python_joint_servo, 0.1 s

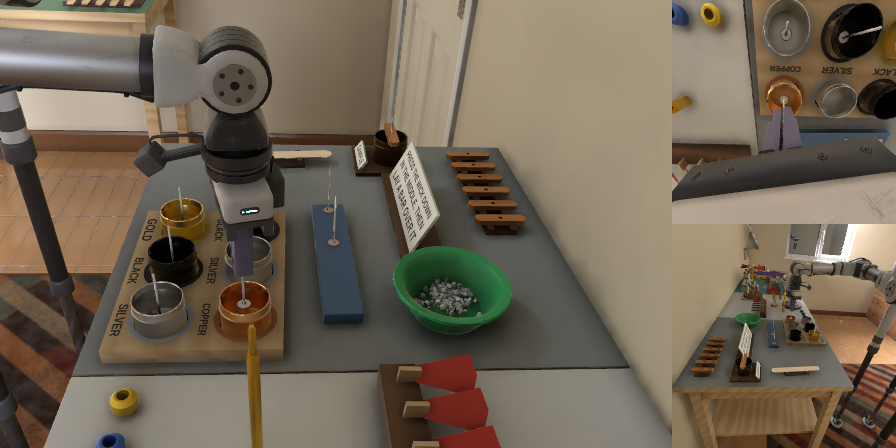R joints 98 94 -94 106 -87 85 -8, 586 -346 108, -1 0 -100, -27 96 1, 1. Torso joints 660. Base. Camera 647 -869 529, 6 82 -57, 100 -5 5
arm.servo_j([1.705, 1.636, -1.644, 1.846, -1.523, 1.488, -0.142])
arm.gripper.move(0.001)
torso.move(0.660)
base.move(0.000, 0.000, 0.000)

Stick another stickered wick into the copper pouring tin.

arm.servo_j([1.700, 1.610, -1.680, 1.843, -1.558, 1.459, -0.138])
arm.gripper.move(0.000)
